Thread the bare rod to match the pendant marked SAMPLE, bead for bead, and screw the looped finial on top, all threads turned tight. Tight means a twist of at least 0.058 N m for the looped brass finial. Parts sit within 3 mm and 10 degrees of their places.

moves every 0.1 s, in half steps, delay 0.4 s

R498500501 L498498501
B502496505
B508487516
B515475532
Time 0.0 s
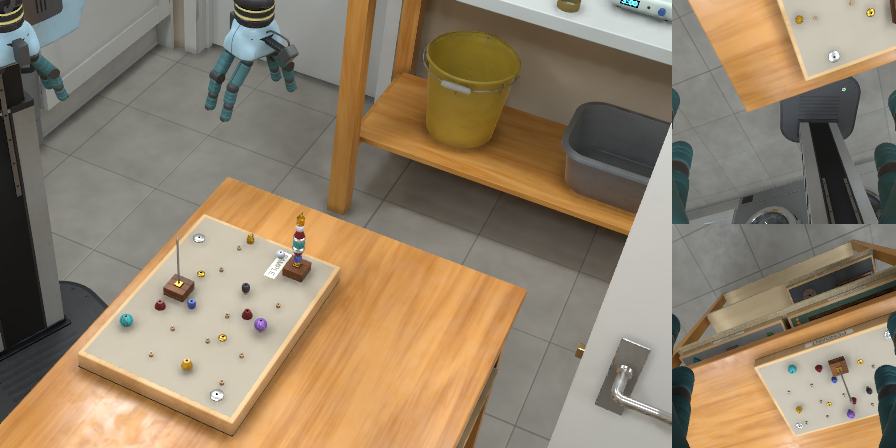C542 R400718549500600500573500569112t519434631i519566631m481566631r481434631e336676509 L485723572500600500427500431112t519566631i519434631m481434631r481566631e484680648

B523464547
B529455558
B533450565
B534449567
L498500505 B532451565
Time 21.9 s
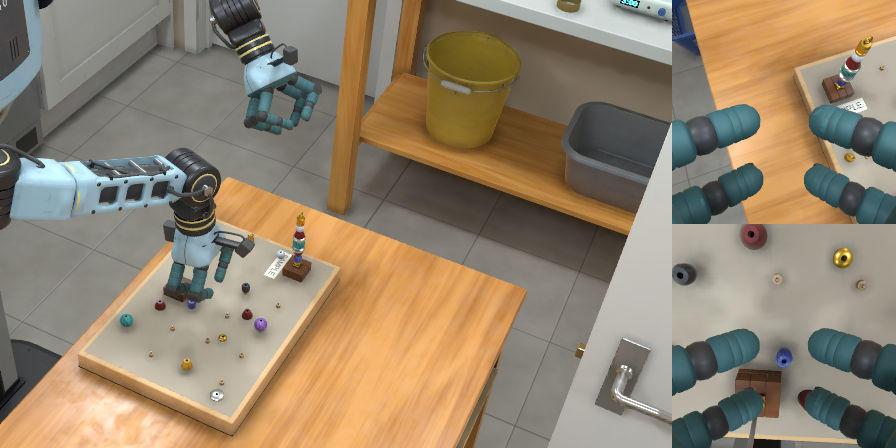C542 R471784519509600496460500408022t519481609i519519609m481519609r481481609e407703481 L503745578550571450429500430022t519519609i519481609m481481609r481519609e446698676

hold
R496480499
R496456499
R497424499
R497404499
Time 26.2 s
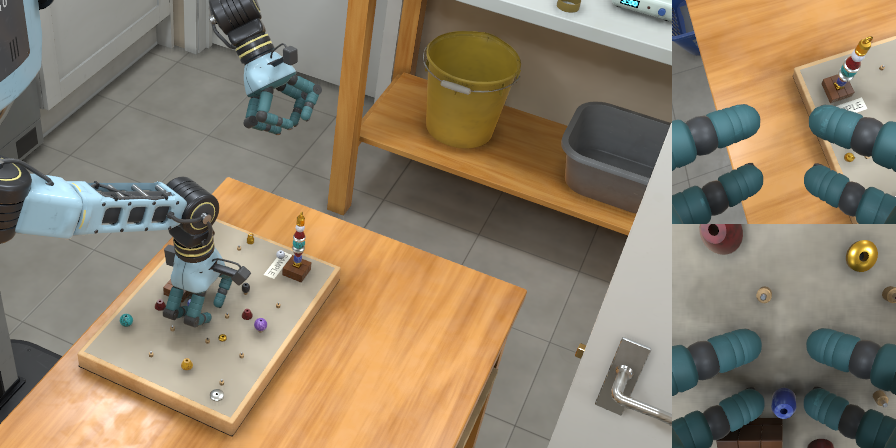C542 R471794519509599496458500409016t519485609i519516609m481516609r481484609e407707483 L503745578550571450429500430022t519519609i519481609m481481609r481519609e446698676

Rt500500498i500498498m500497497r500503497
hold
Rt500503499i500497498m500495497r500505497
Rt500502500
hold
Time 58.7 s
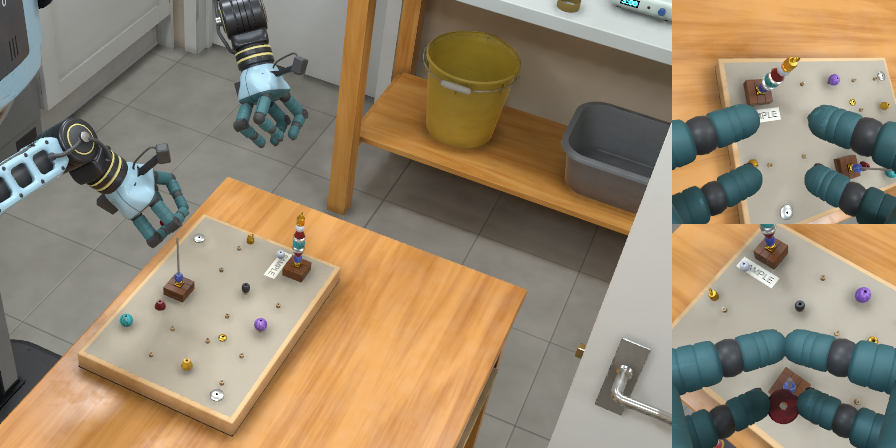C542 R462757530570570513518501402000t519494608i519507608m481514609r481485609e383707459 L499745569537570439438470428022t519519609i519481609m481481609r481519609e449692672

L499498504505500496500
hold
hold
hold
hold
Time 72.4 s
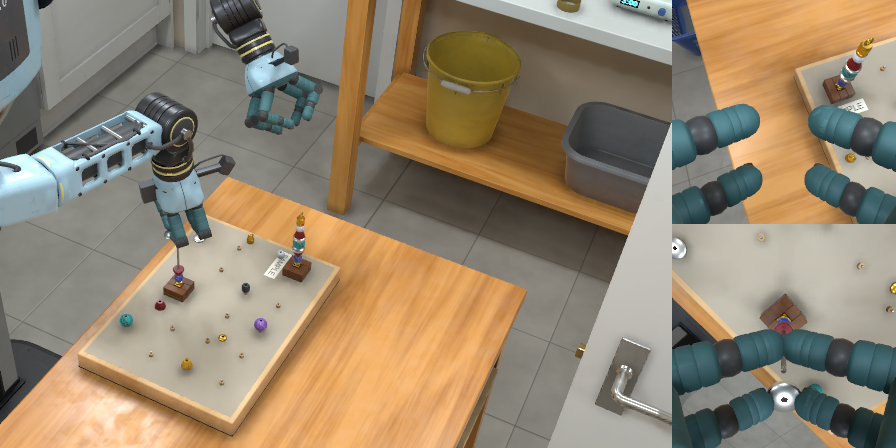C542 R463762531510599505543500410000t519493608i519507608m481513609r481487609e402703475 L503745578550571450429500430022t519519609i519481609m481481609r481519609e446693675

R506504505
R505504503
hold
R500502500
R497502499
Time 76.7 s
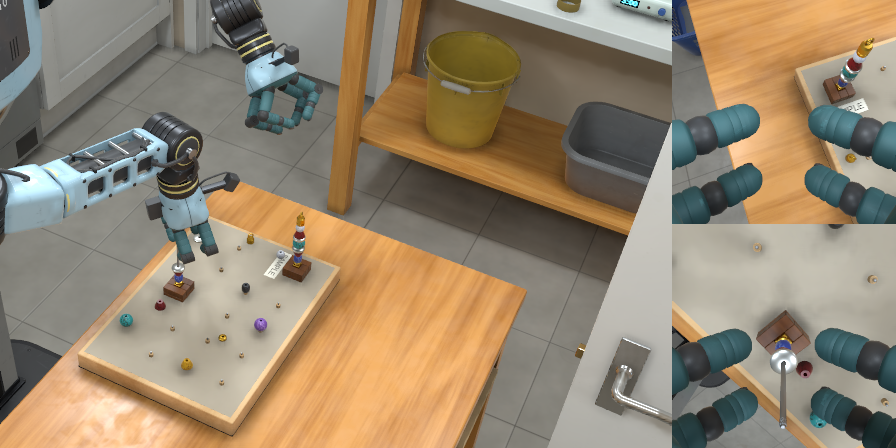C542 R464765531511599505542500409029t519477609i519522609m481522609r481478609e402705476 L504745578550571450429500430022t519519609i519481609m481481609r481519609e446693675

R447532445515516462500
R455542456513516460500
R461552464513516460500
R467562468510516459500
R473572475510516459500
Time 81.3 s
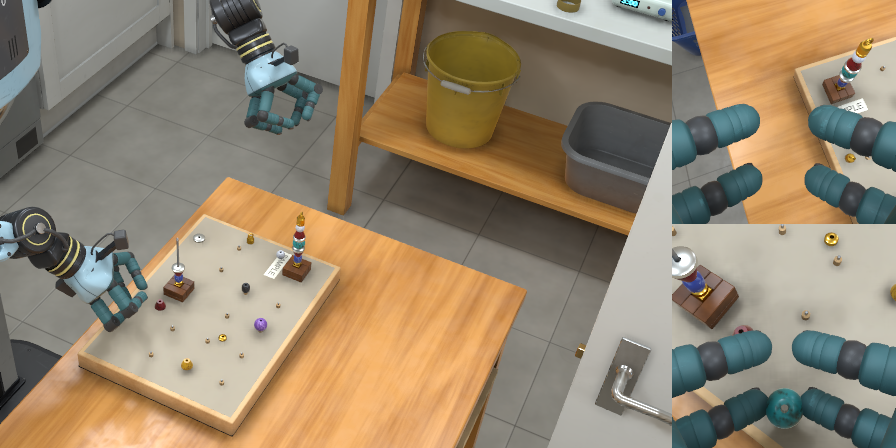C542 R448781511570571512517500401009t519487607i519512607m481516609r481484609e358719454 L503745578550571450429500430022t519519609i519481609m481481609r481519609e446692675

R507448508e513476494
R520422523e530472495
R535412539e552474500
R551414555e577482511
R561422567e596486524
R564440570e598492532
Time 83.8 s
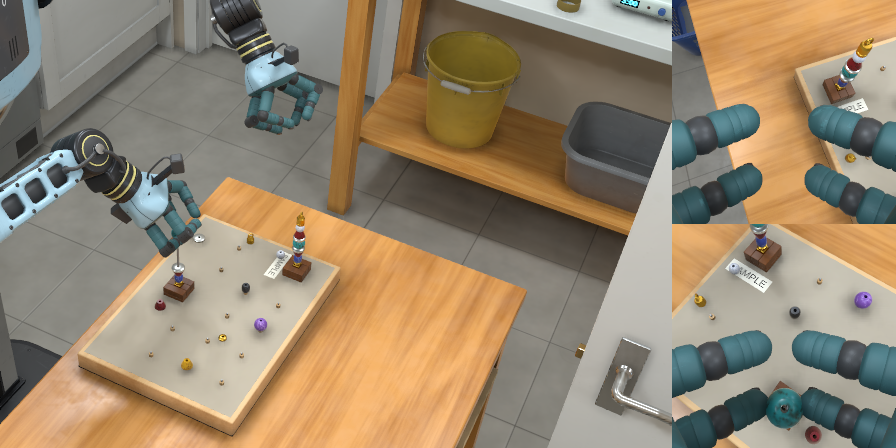C542 R467760530570570512517500401009t519487607i519512607m481516609r481484609e384715462 L504745578550571450429500430022t519519609i519481609m481481609r481519609e446693675

R497508499
R497506499
hold
hold
hold
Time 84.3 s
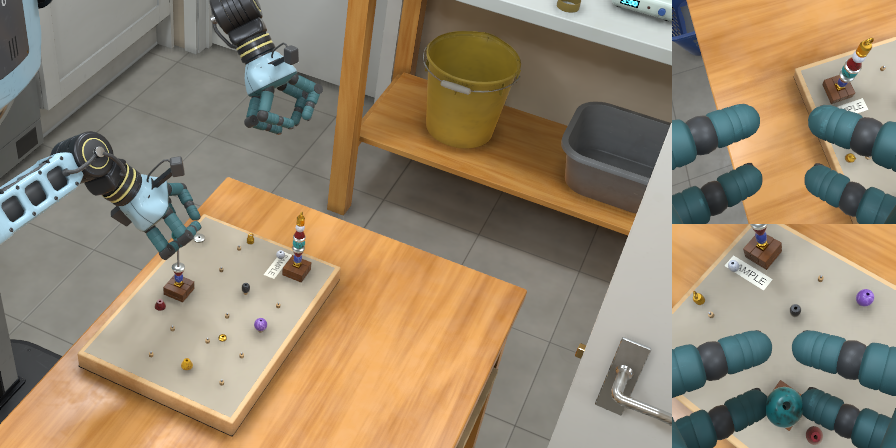C542 R467762531570570512517500401009t519487607i519512607m481516609r481484608e384716462 L503745578550571450429500430022t519519609i519481609m481481609r481519609e446693675

hold
R498530501
R496558501
R496574501e497530509
R496564501
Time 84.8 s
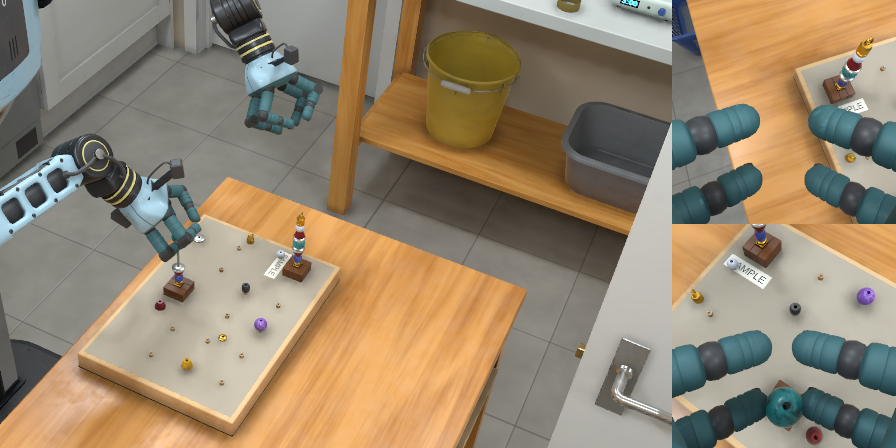C542 R467762530570570512517500401009t519487607i519512607m481516609r481484608e383716462 L503745578550571450429500430022t519519609i519481609m481481609r481519609e446693675

R496540501
hold
R496504499
hold
hold
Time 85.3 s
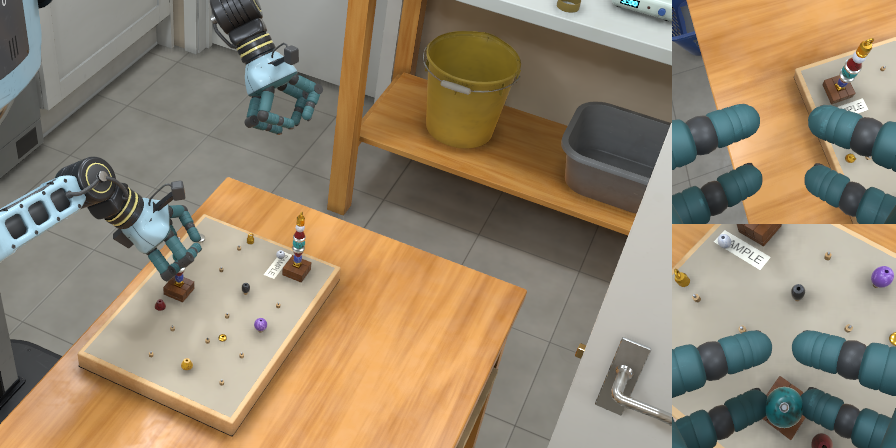C542 R467774531570571512517500401009t519487607i519512607m481516609r481484608e383722464 L504745578550571450429500430022t519519609i519481609m481481609r481519609e446692675

hold
L472504484506506505500i500501500m500501500r500499500
R498494501t500498501i500502501m500499499r500501499 L445512467511512509500
R498468501t500494502i500507502m500503500r500497500 L424524451517518515500
R497434499t500492501i500510502m500506500r500494500 L415534445522522518500
R499402496t500493501m500506500e505452484 L419542448526526521500
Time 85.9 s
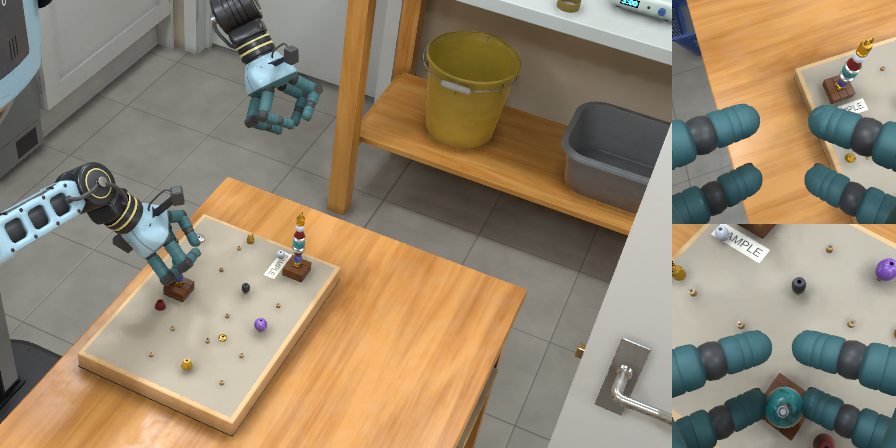C542 R467775531570570512517500401009t519487607i519512607m481516609r481484608e383722464 L503745578550571450429500430022t519519609i519481609m481481609r481519609e446692675

R494390489e503442482 L422548453528526521500
R487400460500504500500 L428552458529526520500
R480420424500508500500 L433556460529526518500e543480417
R473444395500512500500 L438562463531528518500
R469458382500514500500 L440566464530526516500
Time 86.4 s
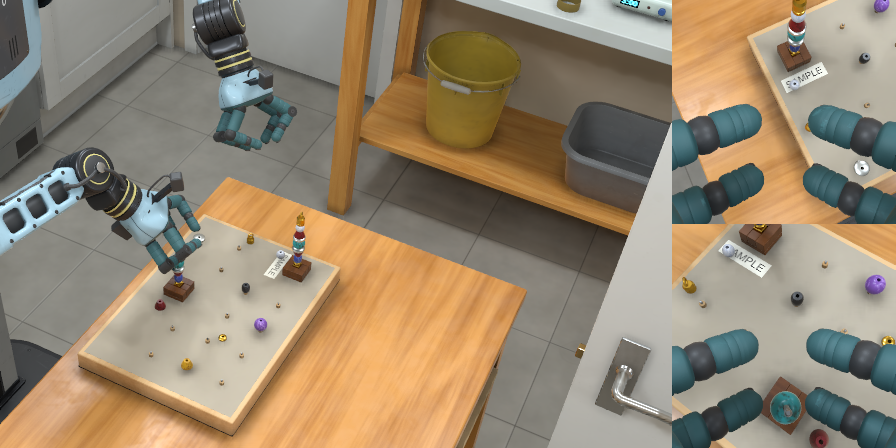C542 R467763530570570512517500401025t519479609i519520609m481521609r481479609e383716462 L487752568533583455419501441021t519519609i519482609m481481609r481518609e455688664

R467468376499516503500 L446576469531526513500
R469474376499518503500e407470473 L452584473529526512500
R469478376498518501500e407468479 L460592481529524512500
R470484377500518500500 L469594487526522509500
R468486378500518500500 L481582493518516505500
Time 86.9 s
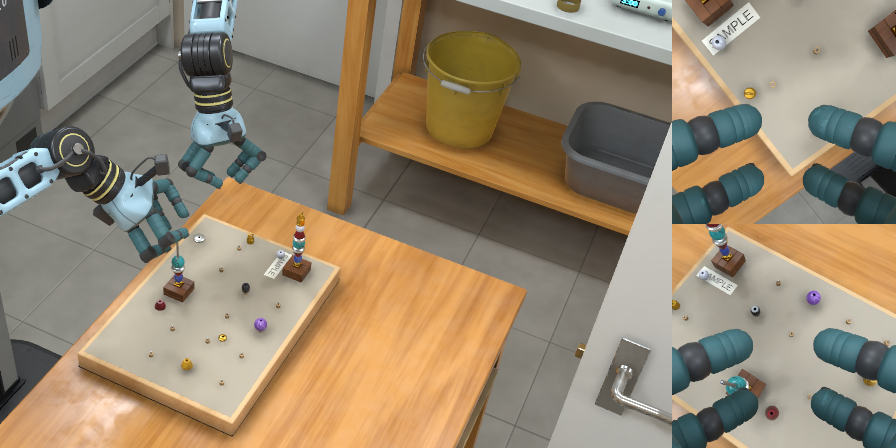C542 R462749512571570507510500401028t519478609i519522609m481522609r481478609e367707453 L474766560514595471409501458021t519519609i519482609m481482609r481518609e464686645

R468490380500516500500 L491564497509508503500
R469494390498512501500 L496538501
R475500407498510501500 L497516503500500500500
R484502442
R492502473
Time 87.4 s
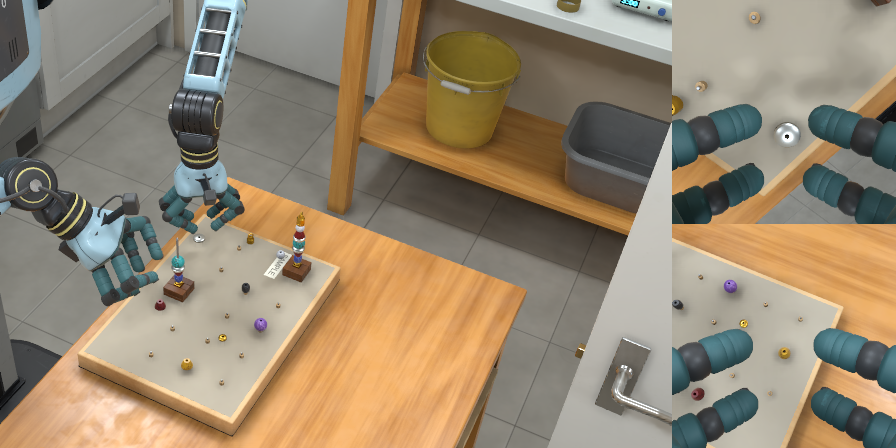C542 R457745487571571499498500400028t519478609i519522609m481522609r481478609e351703450 L467784556504599488404500473021t519519609i519482609m481482609r481518609e468693630

hold
hold
R499498503
hold
hold
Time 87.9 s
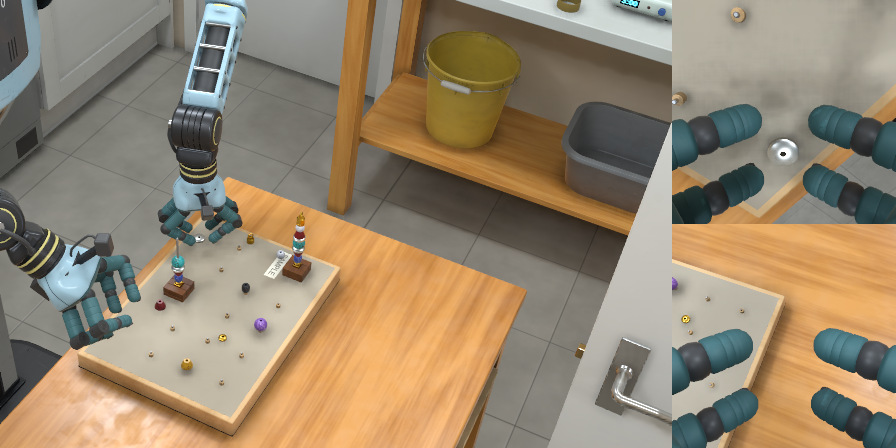C542 R452745469570571494492500400028t519478609i519522609m481522609r481478609e340701450 L466789556503599490403500474021t519519609i519482609m481482609r481518609e468695628

R499498504
hold
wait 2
L499510503
L499520504500502500500
L499528504
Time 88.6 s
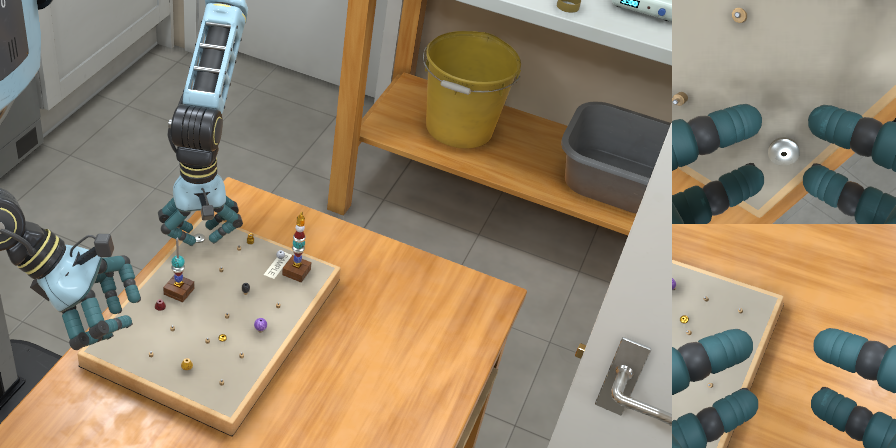C542 R452745469570571494492500400028t519478609i519522609m481522609r481478609e340701450 L466789556503599490403500474021t519519609i519482609m481482609r481518609e468695628

L501526502e501510489
L501518502e501506489
L499510503
hold
hold
Lt500495500i500505500m500505500r500495500
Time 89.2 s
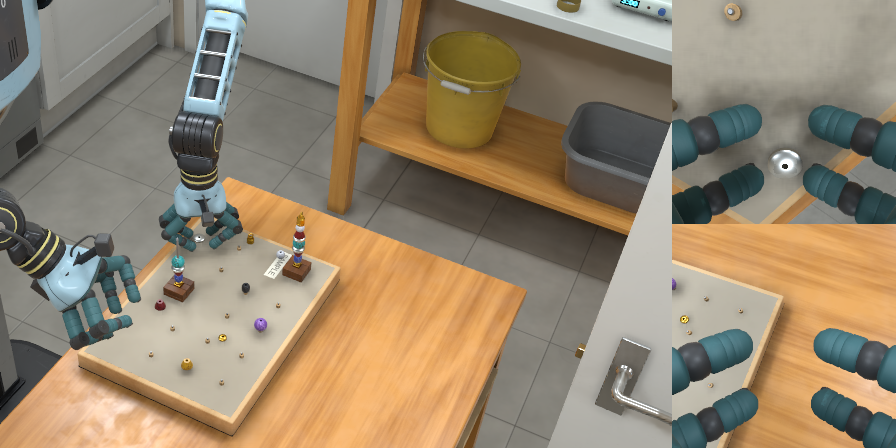C542 R452745469570571494492500400028t519478609i519522609m481522609r481478609e340701450 L467793556503599490403500475021t519519609i519482609m481482609r481518609e468697626

hold
Lt500495500i500505500m500505500
Lt500495500i500505500m500505500r500495500
Lt500495500i500505500m500499500r500501500
Lt500495500i500505500m500499500r500501500
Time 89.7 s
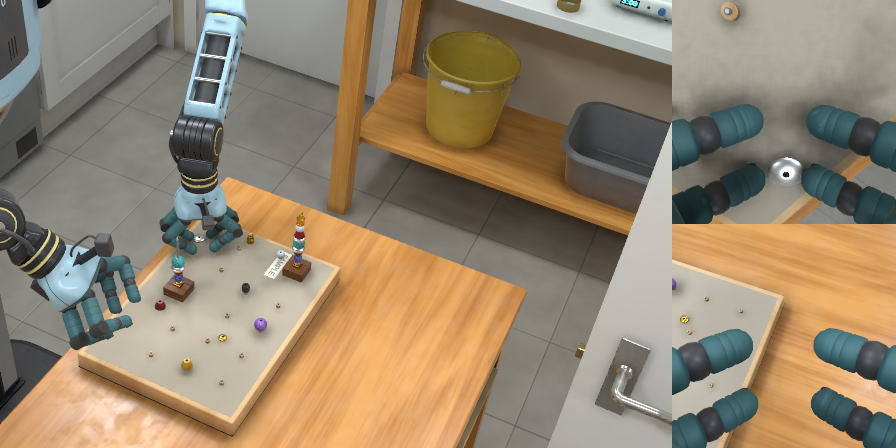C542 R452745469570571494492500400028t519478609i519522609m481522609r481478609e340701450 L466794556503599490403500475014t519515609i519485609m481484609r481515609e468697626

Lt500495500i500505500
Lt500495500i500505500
Lt500500499i500501499m500501499r500499499
Lt500500498i500502497m500504498r500496498
Lt500501499i500501498m500503499r500497499
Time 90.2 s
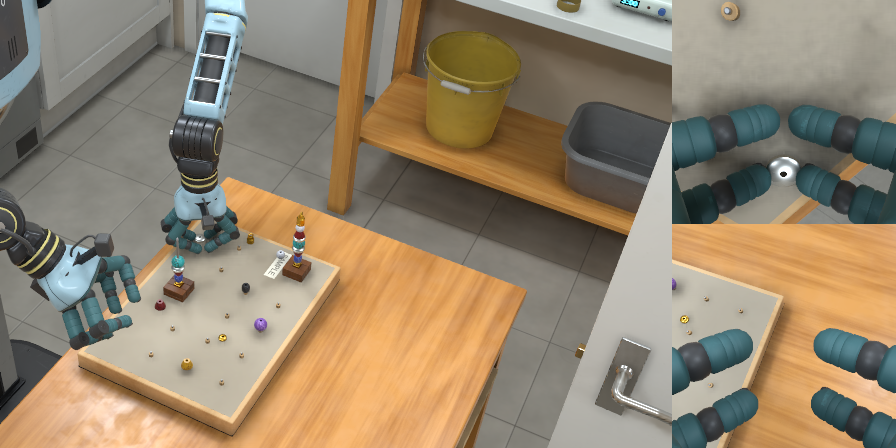C542 R452745469570571494492500400028t519478609i519522609m481522609r481478609e340701450 L466794556503599490403500475000t519508609i519492609m481485609r481515609e468697626

Lt500499499i500502498m500504498r500496498
L499496503
L499494503
L499490503t500500501i500500499m500501500r500499500
L499484503t500500501
L499478503t500500499
L501472502t500499499i500502499m500503499r500497499
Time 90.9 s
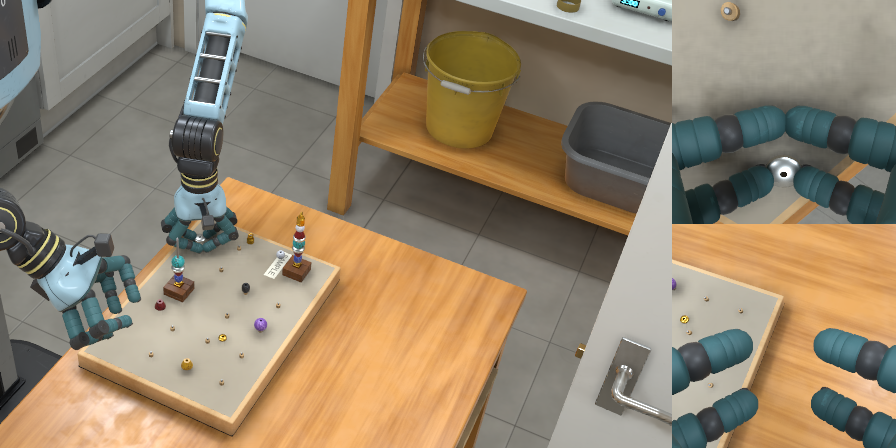C542 R452745469570571494492500400028t519478609i519522609m481522609r481478609e340701450 L466794556503599490403500475000t519507608i519493608m481487608r481513608e468697626

L500468500t500499499m500503498
L498468501t500498499i500503499r500497498
L499472503t500499500i500501500m500501499r500499499
L499480503
hold
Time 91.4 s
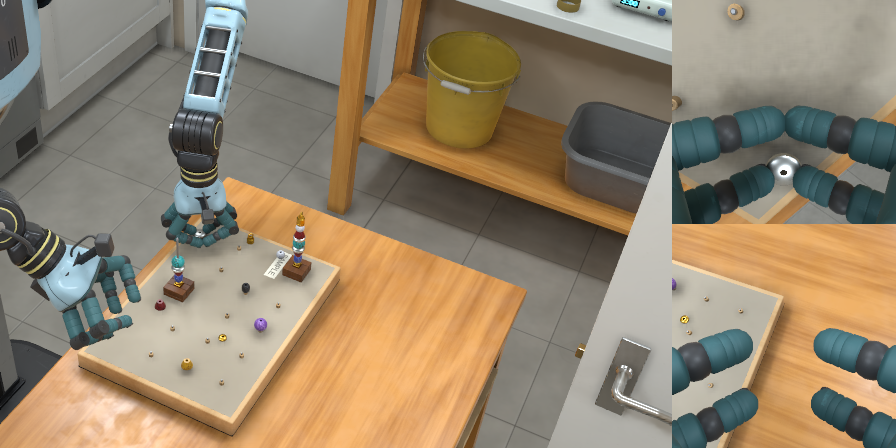C542 R452745469570571494492500400028t519478609i519522609m481522609r481478609e340701450 L466790556503599490403500475000t519507608i519493608m481487608r481513608e468695627

hold
hold
hold
hold
hold
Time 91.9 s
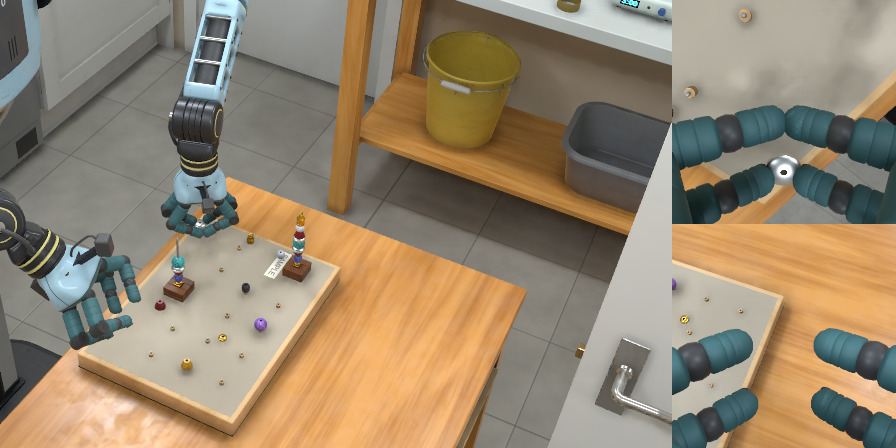C542 R452745469570571494492500400028t519478609i519522609m481522609r481478609e340701450 L466785556503599490403500475000t519507608i519494608m481487608r481513608e468693629

L499500503
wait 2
L499472498
L498442488
L493416464m500502499r500498499
L488406441501498502500
L484410417e493466433
L479420402e490472415
L480436395e486480408
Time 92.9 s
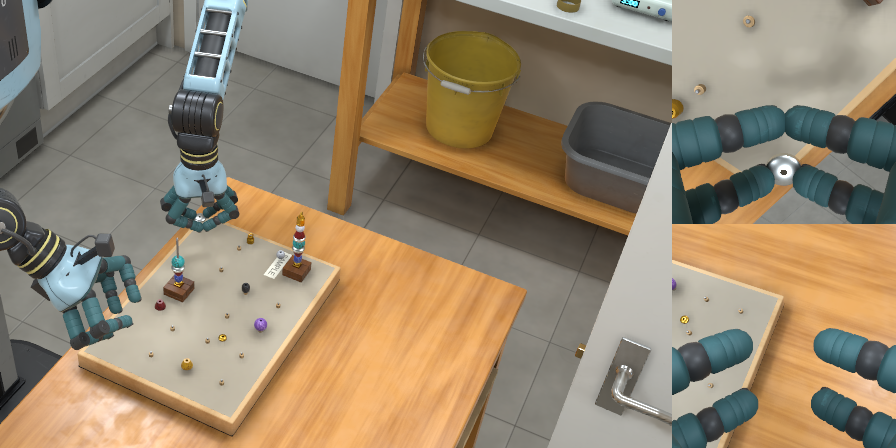C542 R452745469570571494492500400028t519478609i519522609m481522609r481478609e340701450 L466777554503599490403500475000t519507608i519493608m481487608r481513608e467690629

L479452400e482490411
L483480426
L487502454
L495510478
hold
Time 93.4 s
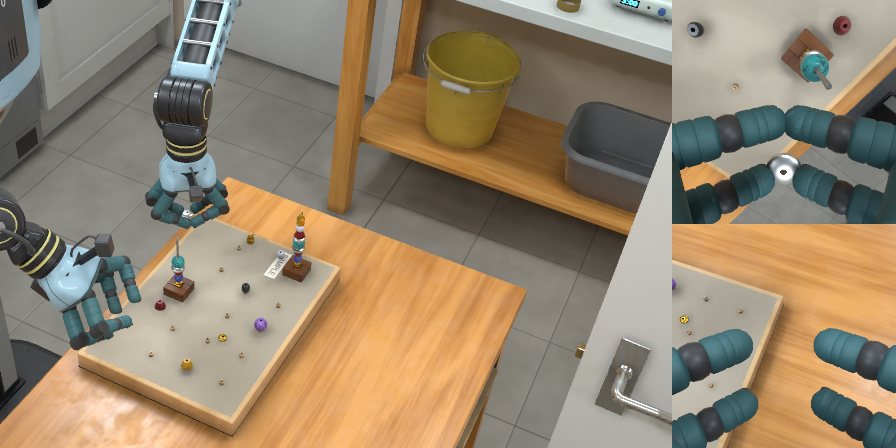C542 R452745469570571494491500400028t519478609i519522609m481522609r481478609e340701450 L463761533502600491403500474000t519507608i519493608m481487608r481513608e465684612

hold
hold
R499498503
L499500503
L497502499
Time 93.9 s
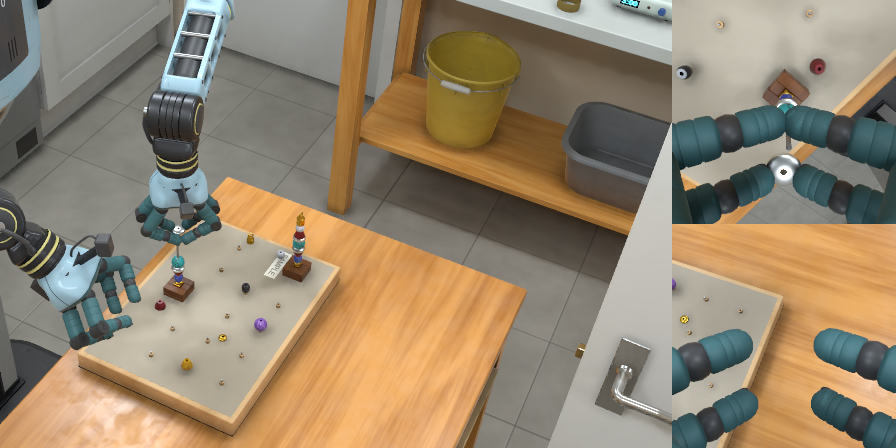C542 R452745469570571494492500400028t519478609i519522609m481522609r481478609e340701450 L462762527502600490403499474000t519507608i519493608m481487608r481513608e464685605

L497504497
L498506492
L498506492
L498506494
hold
L499502503
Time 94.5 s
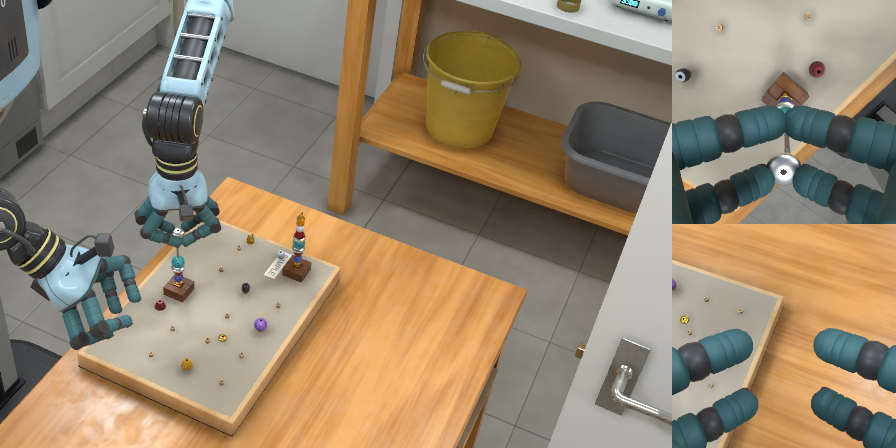C542 R452745469570571494492500400028t519478609i519522609m481522609r481478609e340701450 L461763526502599490403499474000t519507608i519493608m481487608r481513608e464686605

L497502505
L498504507
L498504507
L499506504
L499506503
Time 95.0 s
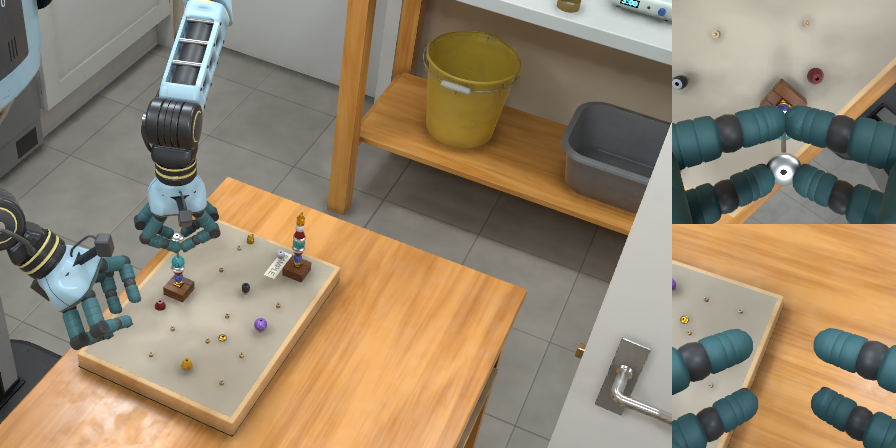C542 R452745469570571494492500400028t519478609i519522609m481522609r481478609e340701450 L461764524502599490403500474000t519507608i519493608m481487608r481513608e463686603

L499506503
L499506503
L499506503
hold
hold
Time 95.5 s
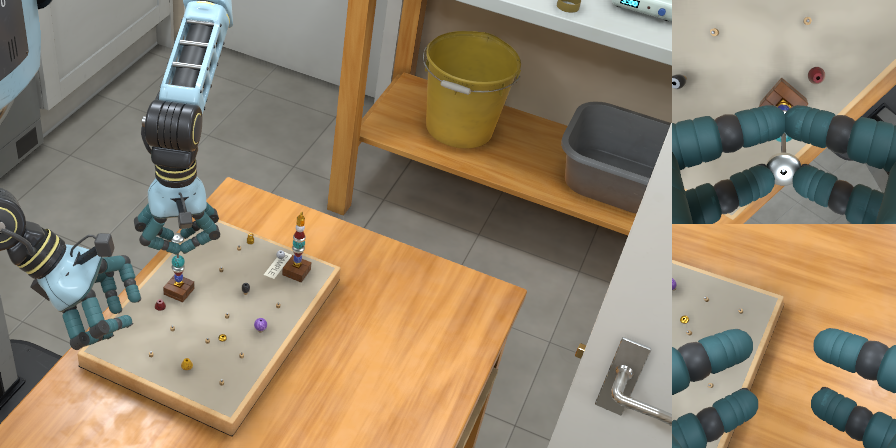C542 R452745469570571494492500400028t519478609i519522609m481522609r481478609e340701450 L461765525502599490403500474000t519507608i519493608m481487608r481513608e463687604

hold
L499516503
L499534503
L499544503
L499538504
L499524503
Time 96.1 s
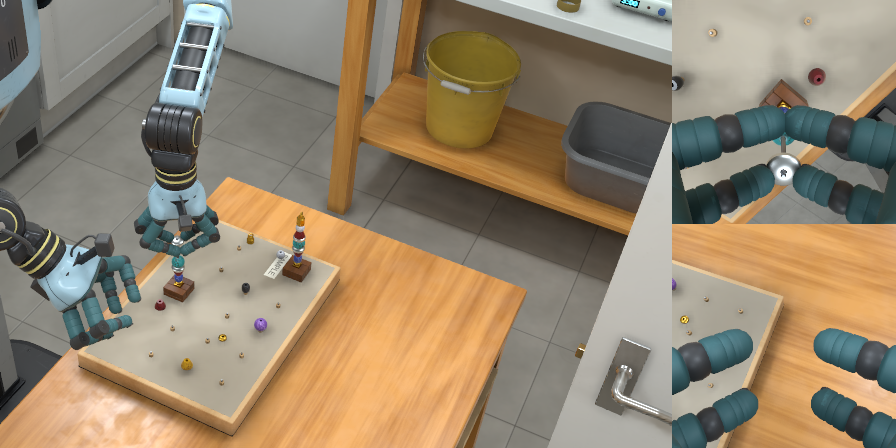C542 R452745469570571494492500400028t519478609i519522609m481522609r481478609e340701450 L461766525502599490403500474000t519507608i519493608m481487608r481513608e463688603

hold
hold
hold
R491484492
R483472478 L499494504t500503500i500498500m500500499r500500499
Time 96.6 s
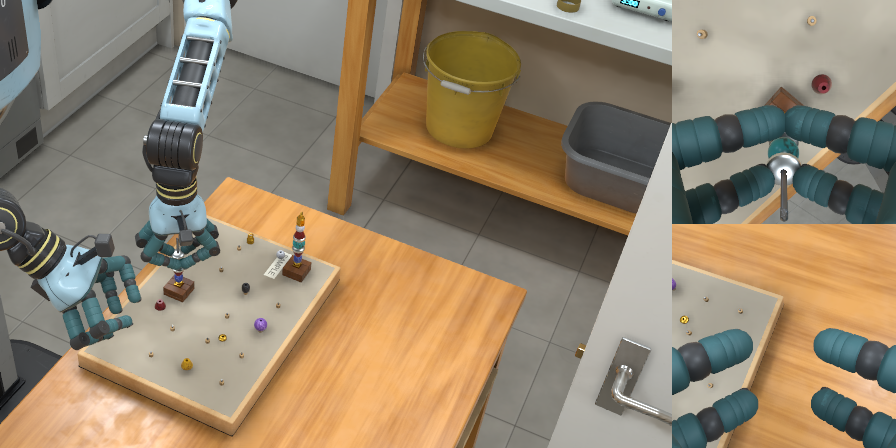C542 R452745469570571494492500400028t519478609i519522609m481522609r481478609e340701450 L461773525502600490403499474000t519507608i519493608m481487608r481513608e463691602

R472468458 L499468504t500509501i500491501m500496500r500504500
R464474446 L497438503t500512501i500487501m500493501r500507501
R461486443 L494410500500508500500t500510501m500493501r500507501
R465498450500502500500 L489402493500516500500
R478502469 L479428479500528500500t500502500
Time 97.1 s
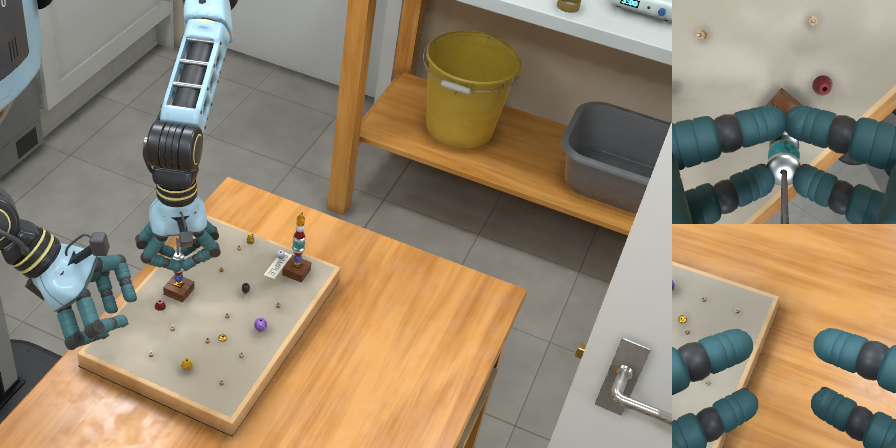C542 R450741465570571494492500400028t519478609i519522609m481522609r481478609e337700451 L461773525502599490403500474003t519510608i519491608m481487608r481513608e464691602

L470468465500534500500
R497500499500500500500 L468516464500540500500
L472546471500542500500
L478564482498542501500e493536471
L482570489498540501500
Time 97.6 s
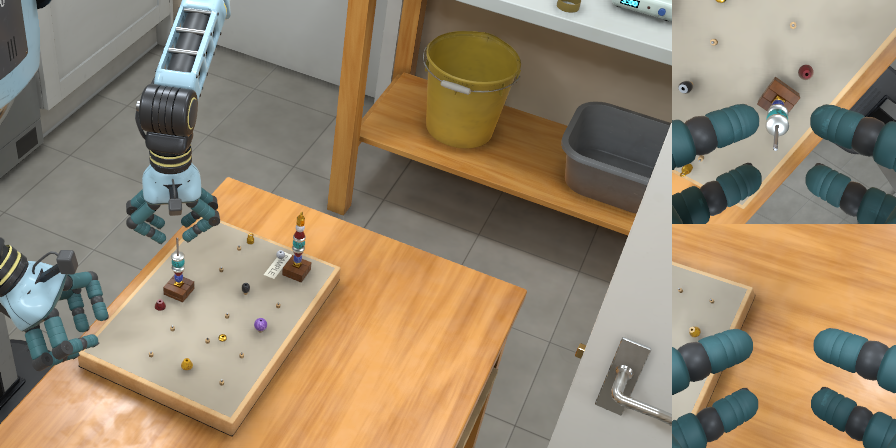C542 R444740456570571494491500400028t519478609i519522609m481522609r481478609e329698453 L458757521501599490401500488023t519520609i519480609m481480609r481520609e462685602

L484572495497540499500
L487574498497540499500
L490580501499540498500
L492582502499536498500
L492574502498526501500
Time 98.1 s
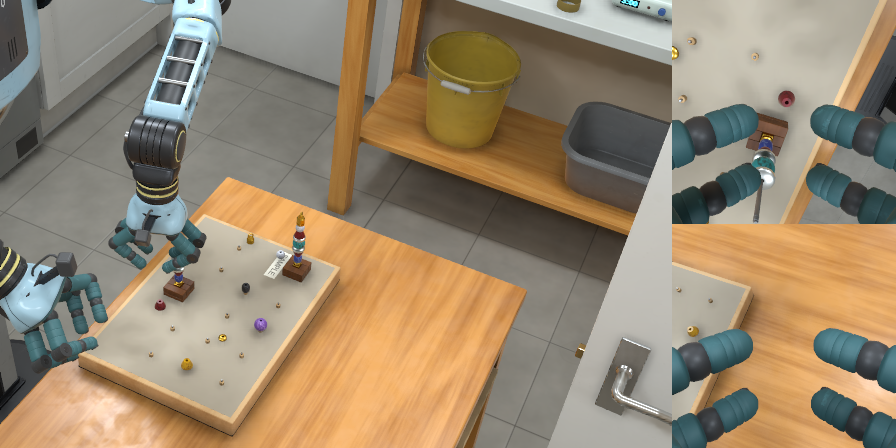C542 R444740456570571494491500400028t519478609i519522609m481522609r481478609e329698453 L453769516498599490402499519023t519520609i519480609m481480609r481520609e461692595

L495558504498516501500
L497534503
hold
hold
L499500503
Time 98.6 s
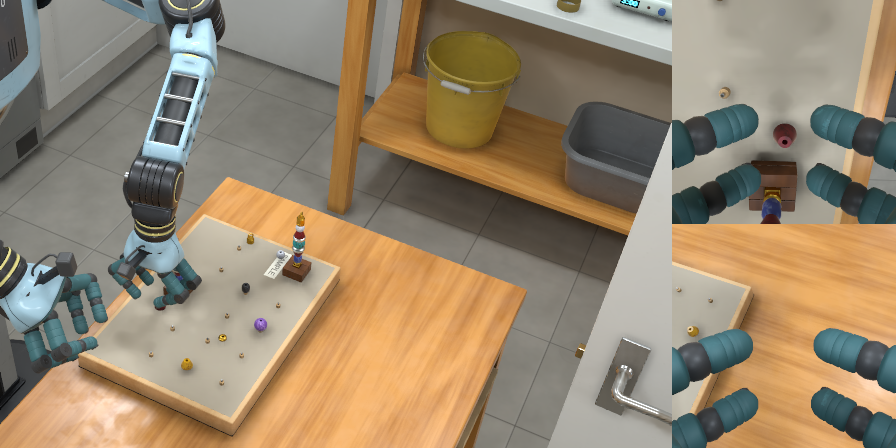C542 R444740455570571494491500400028t519478609i519522609m481522609r481478609e329698453 L452785516495599491409500541023t519520609i519480609m481480609r481520609e459701593

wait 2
L499510503
L498520501499500498500
L498526501
L498524501
L501518502
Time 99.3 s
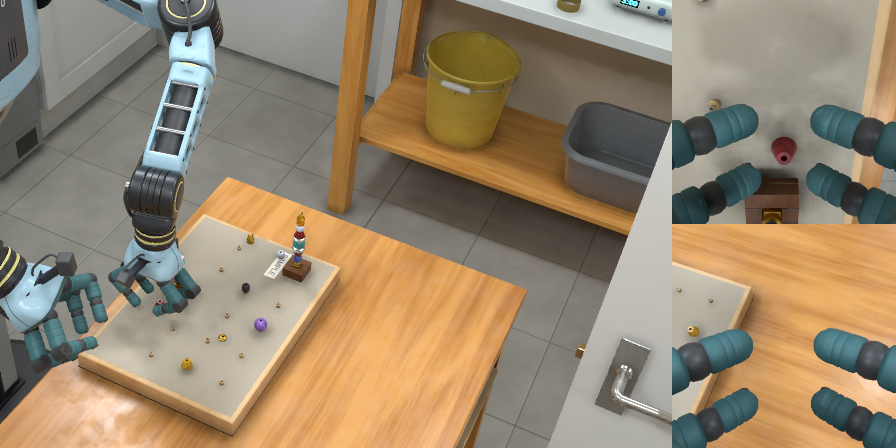C542 R444740455570571494491500400028t519478609i519522609m481522609r481478609e329698453 L452788516495599490410500543023t519520609i519480609m481480609r481520609e459703592

L499510503
hold
hold
L499500503
hold
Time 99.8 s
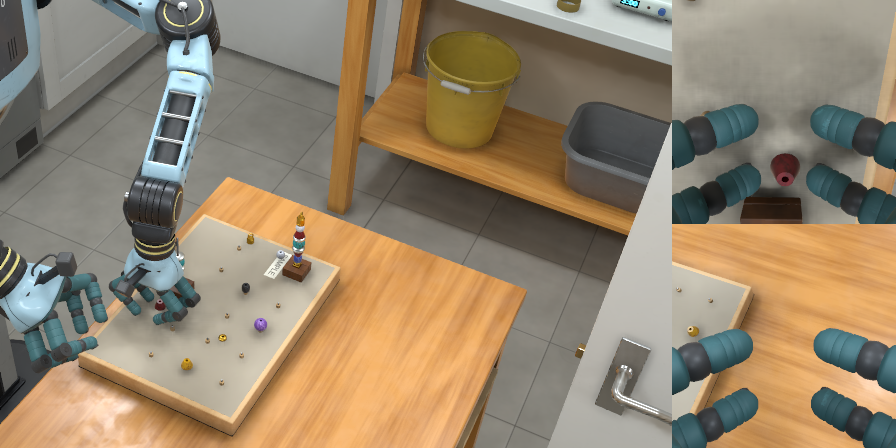C542 R444740455570571494491500400028t519478609i519522609m481522609r481478609e329698453 L452793515496599490410501543023t519520609i519480609m481480609r481520609e458706591

hold
Lt500495500i500505500m500505500r500495500
hold
Lt500495500i500505500m500505500r500495500
Lt500495500i500505500m500505500r500495500
Lt500495500i500505500m500505500r500495500
Lt500495500i500505500m500505500r500495500
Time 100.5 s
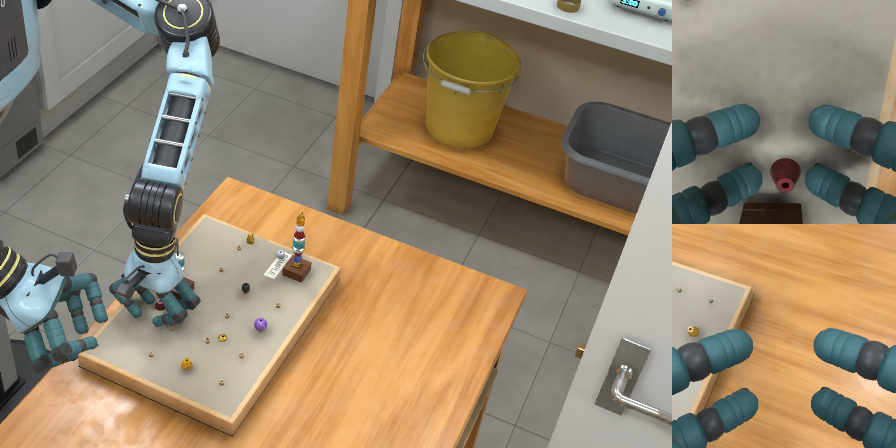C542 R444740455570571494491500400028t519478609i519522609m481522609r481478609e329698453 L452794515496599490410501543019t519518609i519482609m481482609r481518609e458707591

Lt500495500i500505500m500501500r500499500
Lt500495500i500505500m500499500r500500499
Lt500495500i500505500
Lt500500499i500501499m500502498r500498498
Lt500499498i500502497m500505497r500495497
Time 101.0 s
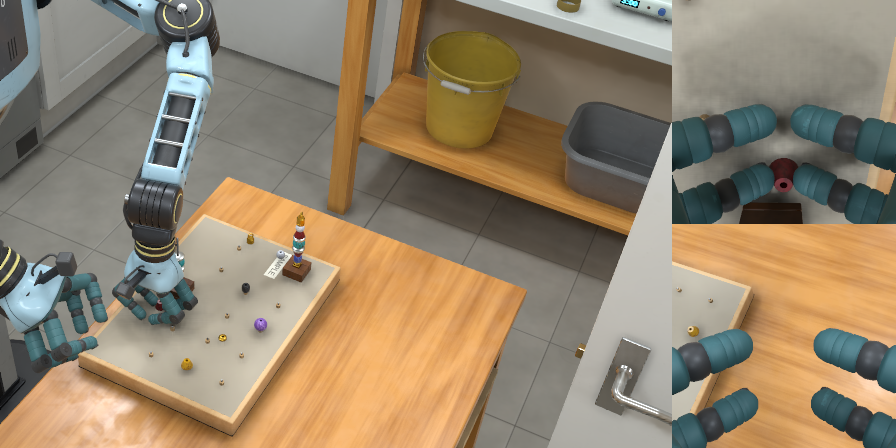C542 R444740456570571494491500400028t519478609i519522609m481522609r481478609e329698453 L452794515496599490410501543003t519509609i519490609m481487610r481513610e458707591

L499496504t500500498i500501498m500504498r500496498
L499494504t500499499i500502498m500504498r500496498
L499490503i500501500m500503499r500497499
L499488503
L499484503
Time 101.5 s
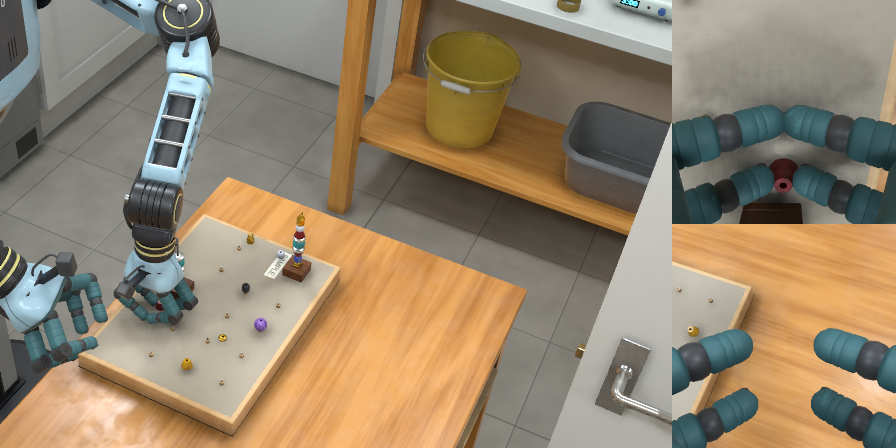C542 R444740455570571494491500400028t519478609i519522609m481522609r481478609e329698453 L452794515496599490410501543000t519507608i519493608m481488609r481512609e458707591

L499480503i500501499
L499472503m500503498
L499468503
L499468504
L499472504
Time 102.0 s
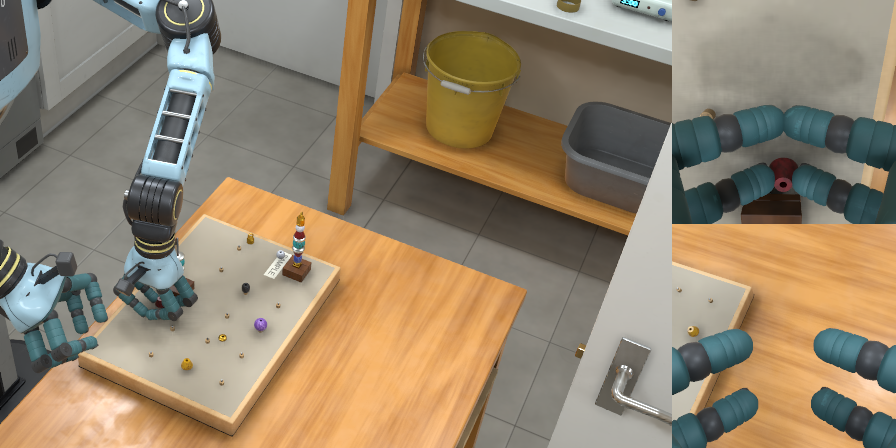C542 R444740455570571494491500400028t519478609i519522609m481522609r481478609e329698453 L452792516496599490410501543000t519507608i519493608m481488609r481512609e458706591

L501480502
hold
L499496503
hold
hold
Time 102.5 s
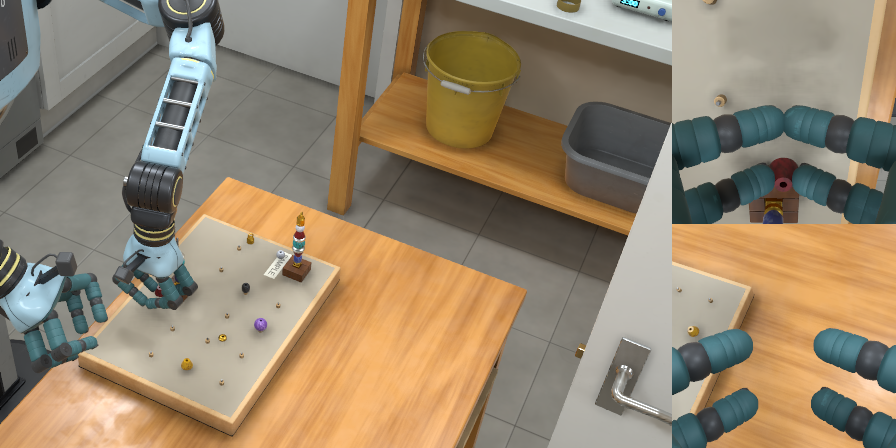C542 R444740456570571494491500400028t519478609i519522609m481522609r481478609e329698453 L452785516496599490410501543000t519507608i519493608m481488609r481512609e459702592

L499478503
L499452504
L502424508
L507408515501498502500
L516400524e512442530
L522402535e514448538
